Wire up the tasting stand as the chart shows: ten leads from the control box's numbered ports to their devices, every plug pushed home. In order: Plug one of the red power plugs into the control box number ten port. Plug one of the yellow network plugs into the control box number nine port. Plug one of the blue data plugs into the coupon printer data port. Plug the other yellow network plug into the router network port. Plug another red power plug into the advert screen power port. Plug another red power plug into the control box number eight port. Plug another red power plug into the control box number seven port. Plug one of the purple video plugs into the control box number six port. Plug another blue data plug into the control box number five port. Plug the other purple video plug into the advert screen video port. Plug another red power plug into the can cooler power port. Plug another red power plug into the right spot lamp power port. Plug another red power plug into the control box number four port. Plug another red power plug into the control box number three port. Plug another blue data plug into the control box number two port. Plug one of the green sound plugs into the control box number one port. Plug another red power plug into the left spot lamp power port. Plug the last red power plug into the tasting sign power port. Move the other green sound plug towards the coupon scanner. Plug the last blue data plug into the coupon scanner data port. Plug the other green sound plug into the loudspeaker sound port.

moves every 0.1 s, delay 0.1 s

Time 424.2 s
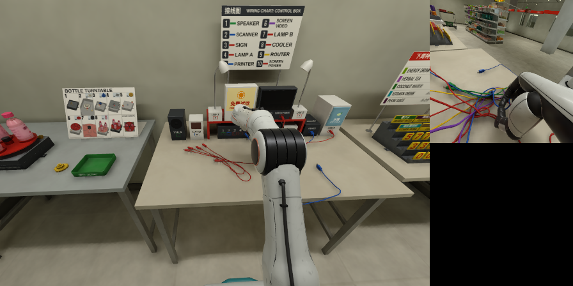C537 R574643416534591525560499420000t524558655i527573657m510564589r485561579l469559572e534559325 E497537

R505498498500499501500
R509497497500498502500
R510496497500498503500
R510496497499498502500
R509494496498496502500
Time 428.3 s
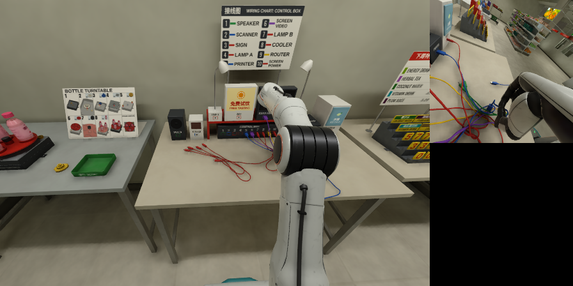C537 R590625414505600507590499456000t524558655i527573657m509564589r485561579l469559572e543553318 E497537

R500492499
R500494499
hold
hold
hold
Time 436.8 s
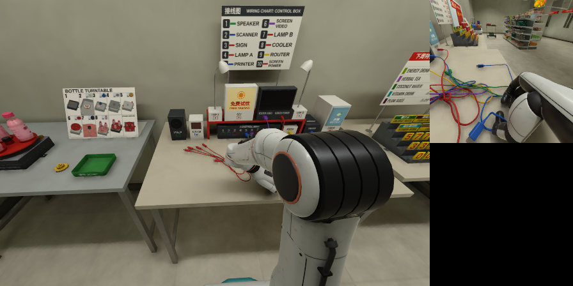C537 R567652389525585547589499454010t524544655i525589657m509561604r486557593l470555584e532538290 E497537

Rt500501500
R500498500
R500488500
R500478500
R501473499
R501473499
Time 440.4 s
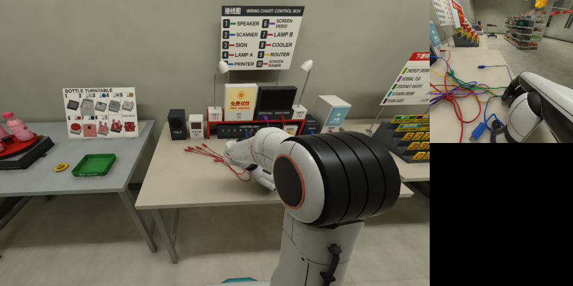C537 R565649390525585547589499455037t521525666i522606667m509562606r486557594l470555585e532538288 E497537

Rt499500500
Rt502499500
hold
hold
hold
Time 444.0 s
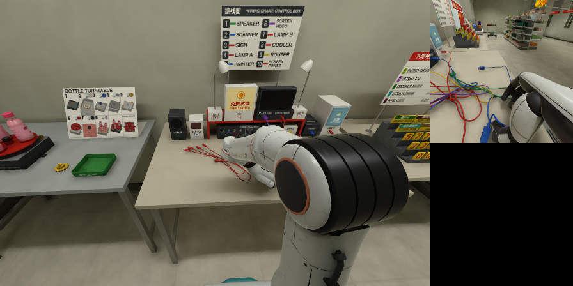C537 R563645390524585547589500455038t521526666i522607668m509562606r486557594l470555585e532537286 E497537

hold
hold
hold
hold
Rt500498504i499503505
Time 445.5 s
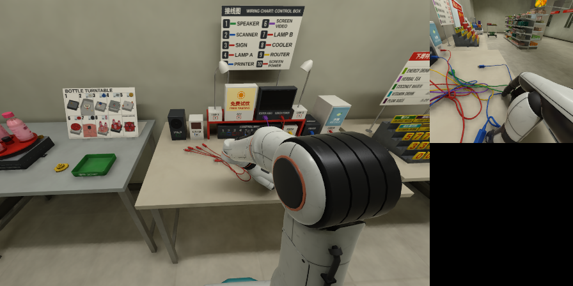C537 R563648390524585547589500455070t521504677i521628678m509562606r486557594l470555585e532538288 E497537

R497499500
R494499501
R493498501
R493498501
R493498502
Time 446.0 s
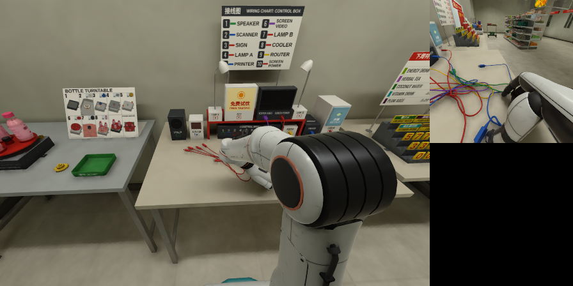C537 R560647390524585547589500455070t521504677i521628678m509562606r486557594l470555585e531538288 E497537

R493499502
R493499501
R493498501
hold
R499499500
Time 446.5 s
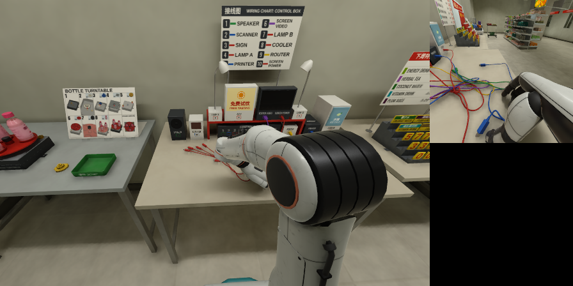C537 R556647391524585547589500455070t521504677i521628678m509562606r486557594l470555585e530538289 E497537

hold
hold
R500488498
R500477497501500500500
R499472496
R499473497
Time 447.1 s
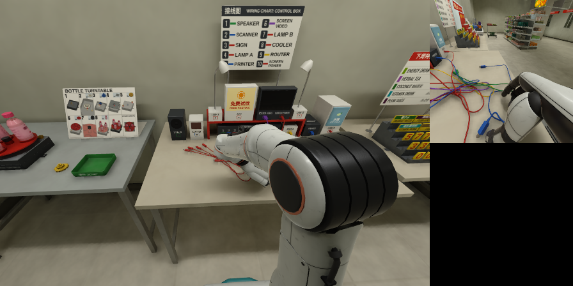C537 R556642391524585548589500455070t521504677i521628678m509562606r486557594l470555585e531537286 E497537

R499472497
R500474497
R500485498
hold
R501500500
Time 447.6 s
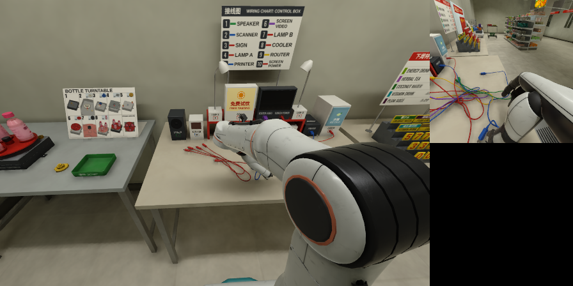C537 R556629389524585548589500455070t521504677i521628678m509562606r486557594l470555585e532536279 E497537

hold
hold
hold
R512500505500498500500t500505500i500497500
R523500510500497500500t500511500i500491500
R529501511500497500500t500512500i500490500
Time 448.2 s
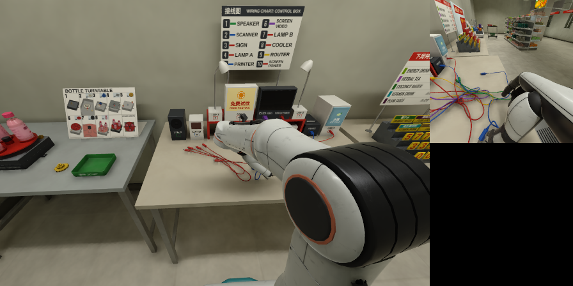C537 R558629390524585548590500456069t522505677i521627678m509562606r486557594l470555585e533536280 E497537

R528500511501497500500t500511500i500490500
R528500511501497500500t500509496i500490493
R528500511t500509489i500489487
R528501511500498499500t501510483i502489480
R527501512500497499500t500505488i502489485
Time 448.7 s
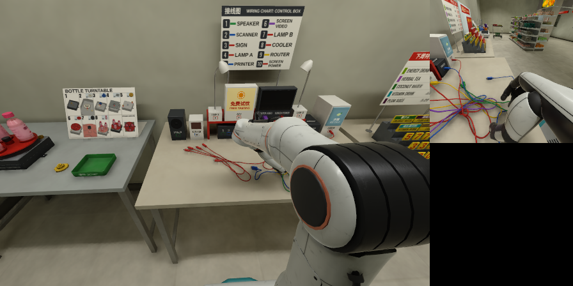C537 R571630396521585549592500461043t522522675i521610674m509562606r486557594l470555585e535536281 E497537

R524504512501497500500t501504490i502490492
R521508512501497500500t501507493i501490498
R519509512501496499500t502512495i501495500
R519509512501496499500i500495500
R519509512501497500500t501506500i501496500
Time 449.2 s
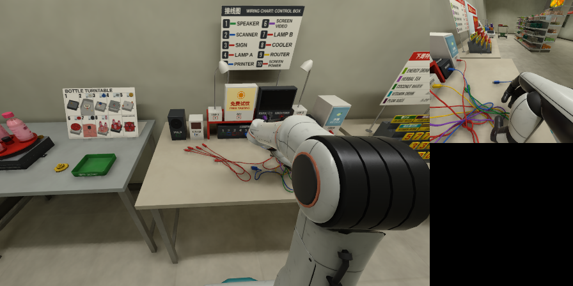C537 R584633403518585550594500466023t523534655i524593657m509562606r486557594l470555585e537537286 E497537

R518508512501497500500
R511505507i500498500
Rt500501500
Rt500502500
Rt500500499i500497499m500500499
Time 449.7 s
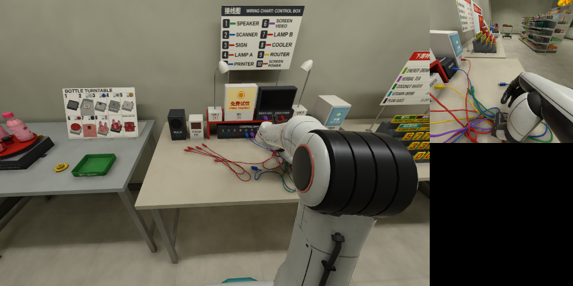C537 R592637409515585551596500471012t524542655i525589657m509562606r486557594l470555585e539539291 E497537

R500500500500499500500t500502500i500498500m500499500
R500504504500497500500t500502499i500498499
R500508508500496499500t500506498i501495498m500500497r500500497l500501497
R501510510499495499500t500500499i500499500m500501500r499500500l501500500
R501509511500495500500t501503499i501496499m500501499r500500499l501500499
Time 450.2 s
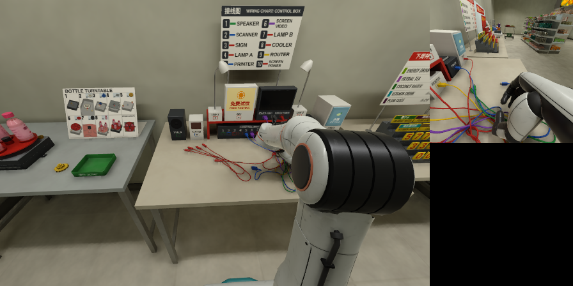C537 R591639411514585551597499474007t524546654i525587656m509561604r486557593l470556584e539539292 E497537

R501508510500495500500t500499501i500502501m500500502r500500502l500500502
R501508509500495500500l500500501
R501508506i499502501
R502509503
R502509502
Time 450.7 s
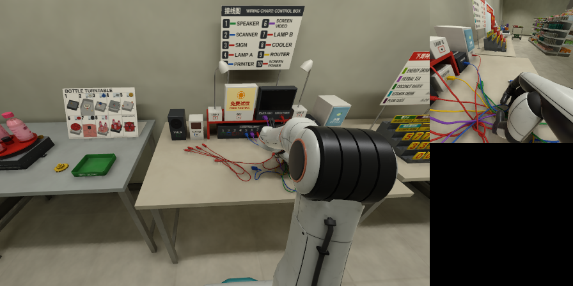C537 R592643416510585551598499483007t525546654i526587656m509562605r486557594l470556585e541541297 E497537

R502508502
hold
hold
R500499499
hold
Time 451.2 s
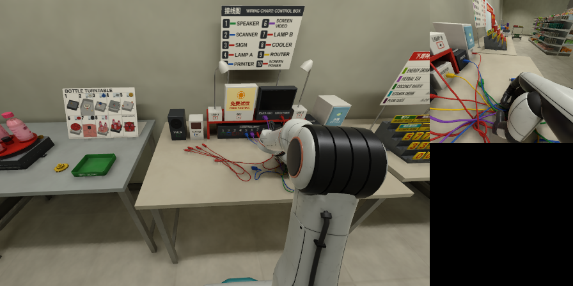C537 R592648417510585551598499483007t525546654i525587657m509562605r486557594l470555585e541542299 E497537

hold
R500501499
R501503498
R501504498
R501504498
hold
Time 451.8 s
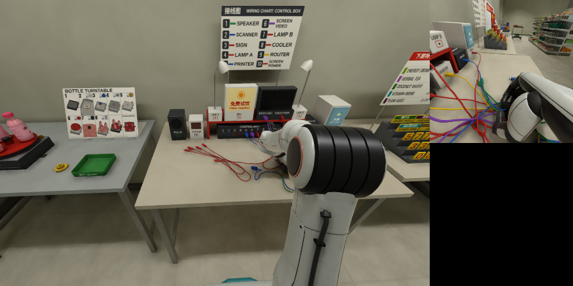C537 R593649417510585552598499483007t525546654i525587657m509562605r486557594l470555585e541542300 E497537

hold
hold
Rt500505501i501495500
hold
Rt500505500i501495500
Rt500504500i500495500
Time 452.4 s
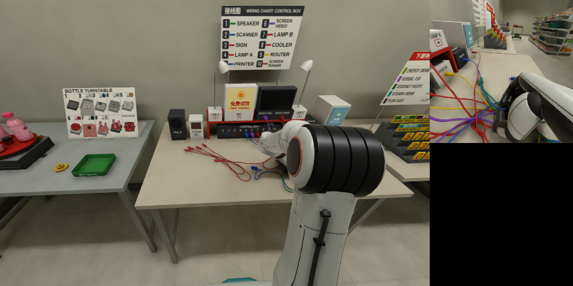C537 R593650417510585552598499483002t525550655i526583657m509562605r486557594l470555585e541542300 E497537

Ri500495500
Rt500503500i501495500
Rt500504500i501494500
Rt500504499i501495499
Rt500504500i500495499
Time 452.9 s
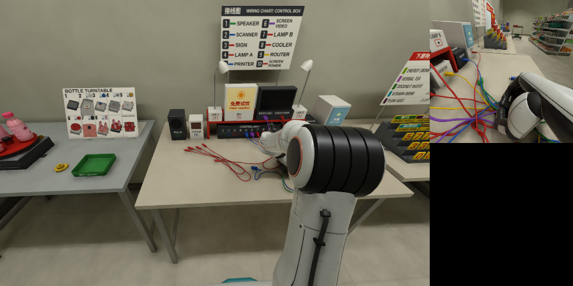C537 R593650417510585552598499483000t525555655i527576657m509561605r486557594l470555585e541542300 E497537

Rt500504500i500495499
Rt500505500
Rt500501499i500498499
Rt501506497i501494496m500500499r500500498l500500498
Rt501510494i502490493m500500496r500500496l501500496
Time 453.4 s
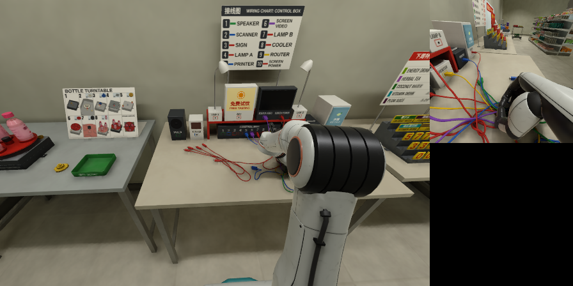C537 R593650417510585552598499483000t524557656i526574658m509561605r486557594l470555585e541542300 E497537

Rt502513493i503488492m500500495r500500496l501501496
Rm500500495r500500496l501501496
Rm500500495r500500496l501501496
Rm500500496r500501496
Rm500500496r500501496l500501497
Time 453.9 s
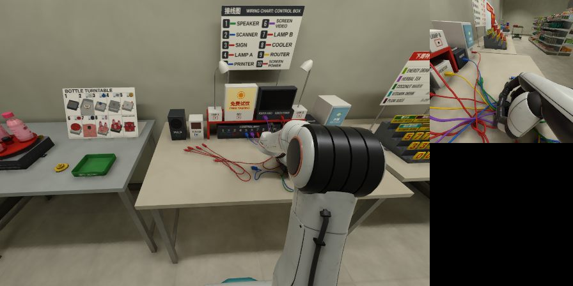C537 R593650417510585552598499483000t527557656i531573657m509562599r486557589l470556580e541542300 E497537

Rm500500496r500501496l500501497
Rm500500496r500501496l500501497
Rm500501496r500501496l500501497
R500497500m500501497
R500494500m500502498r499502498l500501498
